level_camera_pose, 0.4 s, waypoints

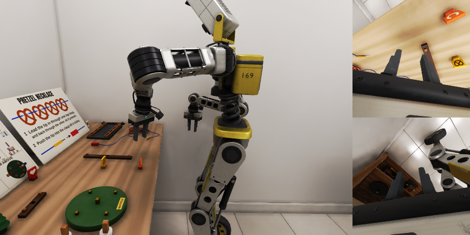R 121 421 1211, 0 100 1, 87 0 -50, 33. L -152 325 816, -13 98 14, -62 3 -79, 42. Base. Camera 1208, 1 27 96, 100 -4 0
R530605553500600501587500450033 L462581454487598514438503421042 B500500500

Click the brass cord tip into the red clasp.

R509597545497600493588500453033 L439583469468594512470502405042
